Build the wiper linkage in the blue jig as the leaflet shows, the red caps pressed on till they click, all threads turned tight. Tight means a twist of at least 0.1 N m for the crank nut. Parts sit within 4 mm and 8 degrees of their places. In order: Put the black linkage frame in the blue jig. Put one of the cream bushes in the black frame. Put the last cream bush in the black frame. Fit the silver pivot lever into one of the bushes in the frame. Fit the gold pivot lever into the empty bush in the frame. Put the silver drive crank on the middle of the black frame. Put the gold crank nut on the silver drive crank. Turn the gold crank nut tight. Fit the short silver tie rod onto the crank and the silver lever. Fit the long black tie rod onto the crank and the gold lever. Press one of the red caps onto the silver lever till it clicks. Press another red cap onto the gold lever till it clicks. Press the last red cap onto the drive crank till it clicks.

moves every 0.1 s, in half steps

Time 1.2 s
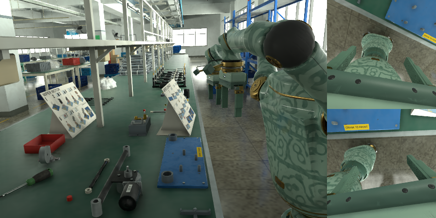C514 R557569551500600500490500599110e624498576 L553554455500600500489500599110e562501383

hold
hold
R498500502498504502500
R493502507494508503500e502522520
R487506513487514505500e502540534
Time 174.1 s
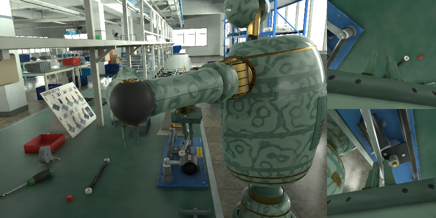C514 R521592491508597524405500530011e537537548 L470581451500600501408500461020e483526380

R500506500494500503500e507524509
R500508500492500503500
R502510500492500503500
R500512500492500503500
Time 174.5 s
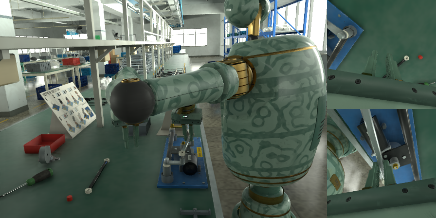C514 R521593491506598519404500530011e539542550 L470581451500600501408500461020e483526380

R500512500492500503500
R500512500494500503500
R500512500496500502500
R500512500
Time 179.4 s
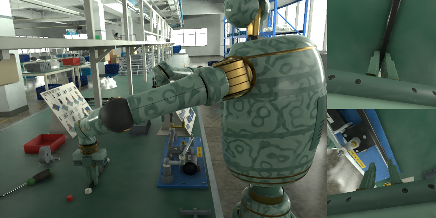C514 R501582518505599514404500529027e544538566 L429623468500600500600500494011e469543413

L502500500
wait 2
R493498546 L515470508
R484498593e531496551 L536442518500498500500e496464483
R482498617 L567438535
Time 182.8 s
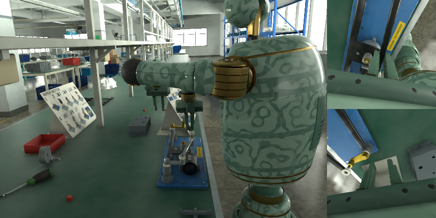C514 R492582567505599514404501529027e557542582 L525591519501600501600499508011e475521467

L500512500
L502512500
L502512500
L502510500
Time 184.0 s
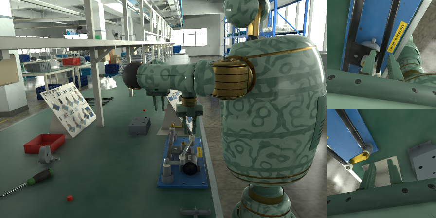C514 R492582567505599514404501529027e557542582 L525595519501600501600499507027e475524468

L496484496
L489456491
L466452476500500500511
L433474453500502500500
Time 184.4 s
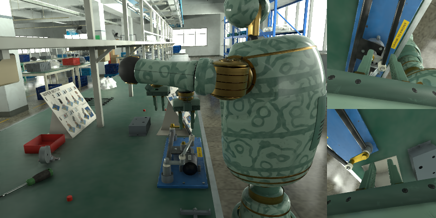C514 R492582567505599514404501529027e557542582 L520588515501600501600499507038e473519463

L406498434500504500500e457510391
L397510427498504500500e464522384
L399518427498504500500
L401520429500504502500
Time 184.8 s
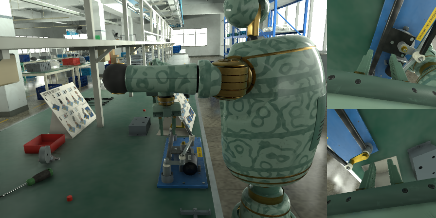C514 R492582567505599514404501529027e557542582 L498590500501600501600499504038e466522439

L401524429500504502500
L399524429498504502500
L399526429498504502500
L401524431498504502500
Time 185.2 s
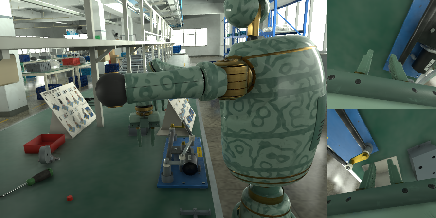C514 R492582567505599514404501529027e557542582 L477595485501600501600499501038e466526417

L401524429500504500500
L401524429500504500500
L401526429500504502500
L401526431498504502500
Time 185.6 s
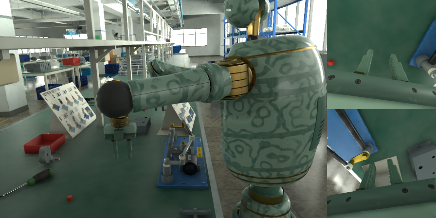C514 R492582567505599514404501529027e557542582 L455601470501600501600499498038e470530402

L399524431498504502500
L401524431500504502500
L401524431500504502500
L401524431500504502500
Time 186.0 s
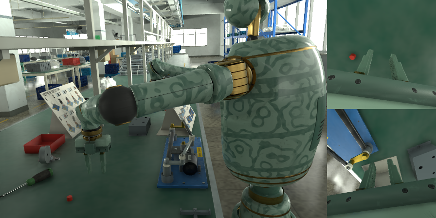C514 R492582567505599514404501529027e557542582 L434606455501600500600499495038e472532397

L401524431500504502500
L399526431500504502500
L421518448500504502500
L462508476
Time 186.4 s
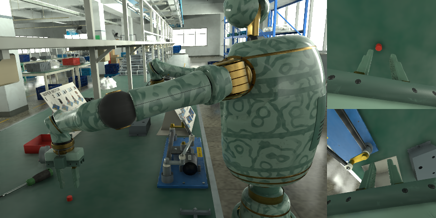C514 R492582567505599514404501529027e557542582 L416611442501600500600499492038e471536400

hold
hold
hold
hold
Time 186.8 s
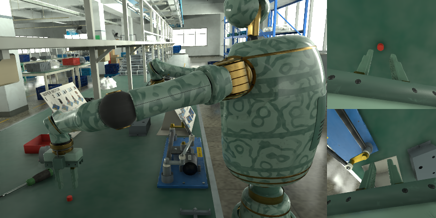C514 R492582567505599514404501529027e557542582 L416611443500600500600500492038e471536401

L498528504
L495554506
L496556504e495520526
L498538502
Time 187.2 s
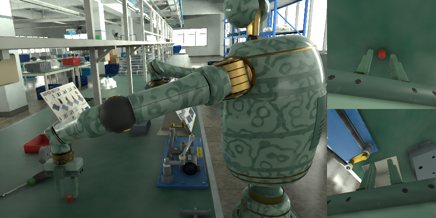C514 R492582567505599514404501529027e557542582 L415620444500600500600500492038e471540404

L502518500
hold
hold
L500498500500500500462
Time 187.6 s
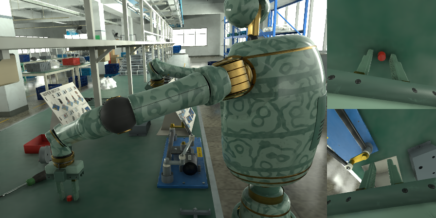C514 R492582567505599514404501529027e557542582 L415622444500600500600500492038e471540405

hold
hold
hold
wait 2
R509498453 L500464502
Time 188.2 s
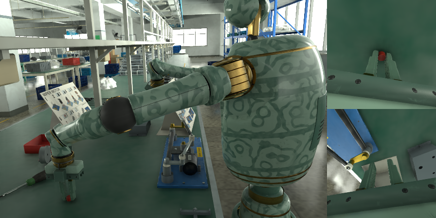C514 R492582567505599514404501530027e557542582 L415621444500600500600500492017e470540405

R518500405 L500428502
R522498384 L500406498
R524500384e473488473 L502408498500500500500
R522500384e467488466 L500438500
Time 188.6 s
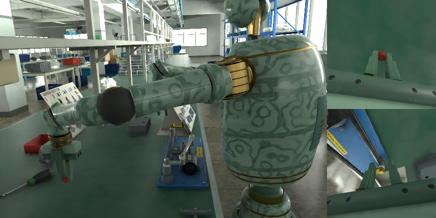C514 R496582543504599514404500529027e553539578 L415603444499600500600501492017e471533401

R522500386e464488460
R522500386500500498500e463486452
R521498392e463486448
R515498431
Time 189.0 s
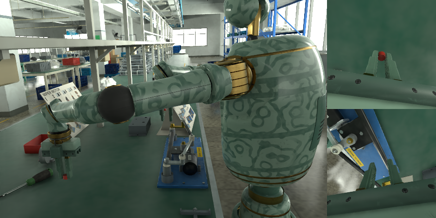C514 R500581519504599515404500529027e545536568 L415602444500600500600500492017e471532400

hold
hold
L502498500
hold
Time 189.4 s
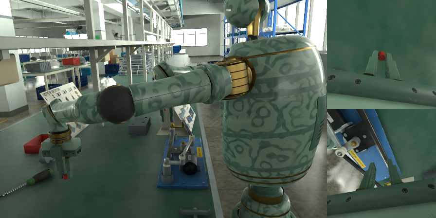C514 R501582519504599514404500529027e545536567 L415602444500600500600500492017e471532400

hold
B500496503
B499490509
B498482515
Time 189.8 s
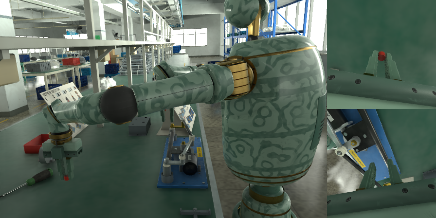C514 R501582519504599514404500528027e545536568 L417602443500600500600500494017e473532400

B498474521
B498467527
B498461534
B497455539
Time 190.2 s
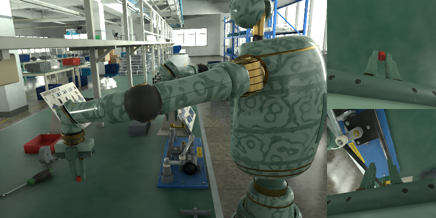C514 R506582523503599514402500519027e545536574 L429602439500600500600500503017e487532402

B497449543
B497444546
B497440550
B497436554
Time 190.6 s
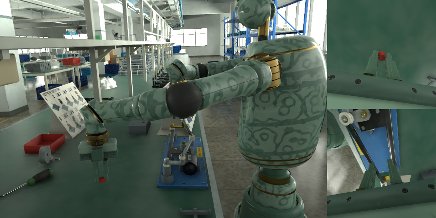C514 R514582530501599515400500505027e545536586 L449602436500600500599500517017e511532407

B497433556
B497432557
B497431558
B498430559
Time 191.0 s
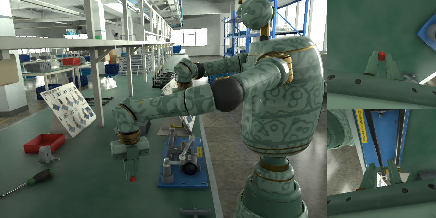C514 R522581540498599515401500488027e543536600 L473602436500600500594500533017e539532418

B498431558
R500500500 B497433556
B497435554
B497439552
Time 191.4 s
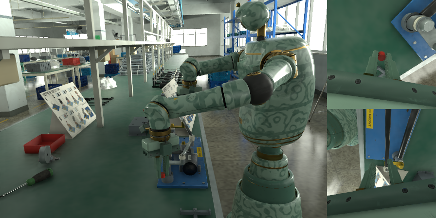C514 R527581551496599514404500472027e538536614 L497602441500600500587500548017e565532433

B497443548
B497447544
B497452540
B498459535
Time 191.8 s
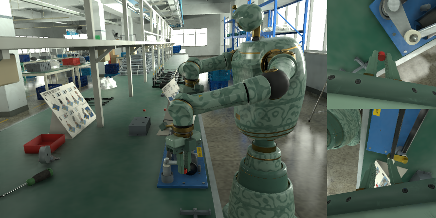C514 R530582560494599513408500460027e532536624 L514602447500600500581500559017e583532448

B498465529
B498472524
B498479518
B499487511
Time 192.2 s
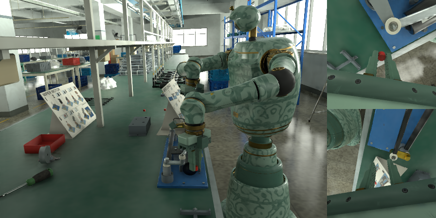C514 R531582564493599513411500454027e529536629 L523602450500600500577500564017e593532458

B500494505
hold
hold
hold
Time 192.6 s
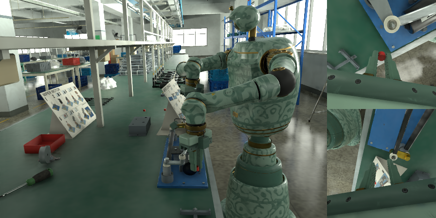C514 R531582564493599513412500453027e528536629 L523602450500600500576500565017e594532459

hold
L484464522500514500500
L465434543500528500500
L453432562500536498500
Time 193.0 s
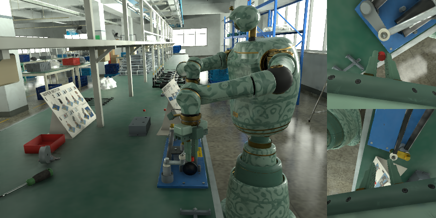C514 R531582564493599513412500453027e528536629 L518593456500600500584500554017e591530460

L453450564500532498500
L468472541500520500500
hold
hold
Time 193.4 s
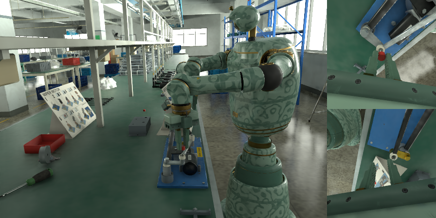C514 R531582564493599513412500453027e528536629 L513589463500600500590500543017e585528463

L502500500
hold
hold
L498504500
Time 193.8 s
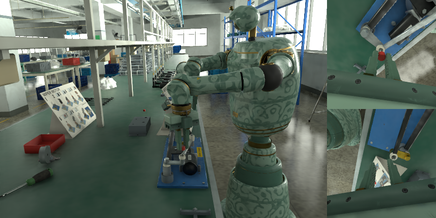C514 R531582564493599513412500453027e528536629 L513589463500600500590500543017e585528463

L494510499
L494512501
L498512502
L500512500
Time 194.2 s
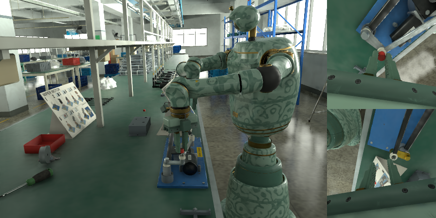C514 R531582564493599513412500453027e528536629 L511592463500600500590500543017e584530464

L502512500
L502508500
L500508500
L500510500
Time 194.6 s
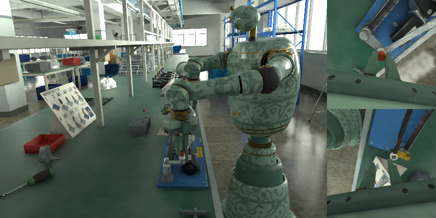C514 R531582564493599513412500453027e528536629 L512594463500600500590500543017e584530464

L500512500
L500514500
L500518500
L500524500
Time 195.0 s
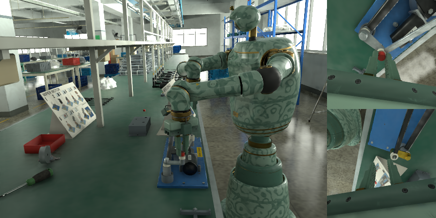C514 R532581564493599513412500453027e528536629 L512594463500600500590500543017e584531464

L498528500
hold
hold
hold
L496514500
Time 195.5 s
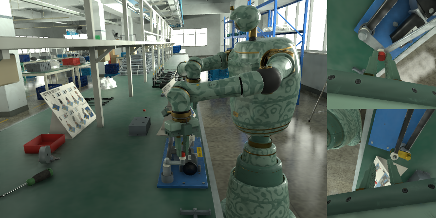C514 R532581564493599513412500453027e528536629 L512595463500600500590500543017e584532464

L496504500
L496494502
L496488502
L498488502
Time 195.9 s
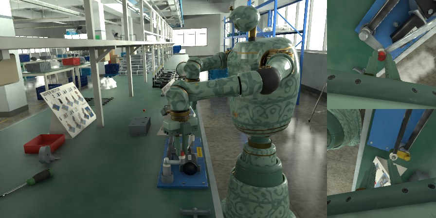C514 R531582564493599513412500453027e528536629 L512594463501600500590499543017e583531464

hold
hold
L500498500
L500498500
L494498501
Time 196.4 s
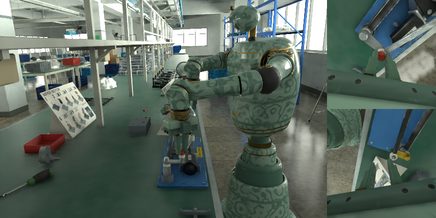C514 R531582564493599513412500453027e528536629 L512593463501600500590499543017e583531464

L488500503
L488500503
L494500501
L500502500
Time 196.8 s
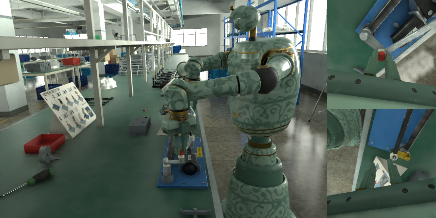C514 R531581564493599513412500453027e528536629 L511593463501600500590499543017e582531465

L504502500500500502516
L504502500500500502500
hold
hold
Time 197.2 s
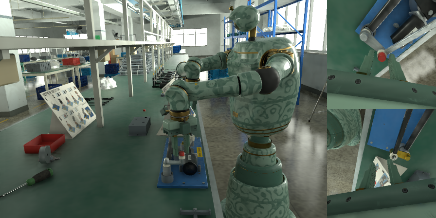C514 R531582564493599513412500453027e528536629 L511594463500600500590500543033e583531464

R501498510500500500511 L502494500
R504498555 L508470501
R507496603498500500500 L520448502
R509496630e489502628 L554450506e553470469
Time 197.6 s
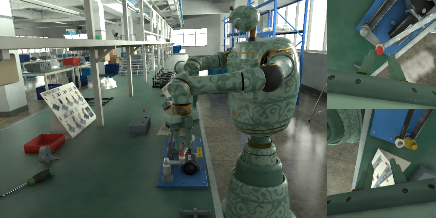C514 R532581578493599512412499453038e526535640 L514587463500600500590500543033e585529463

R510496632498502498500e501506631 L588466509
R513496630498502498500e512504634 L610478505
R511494630e522498635 L616482506
R510494634500500498500e536500634 L616482508
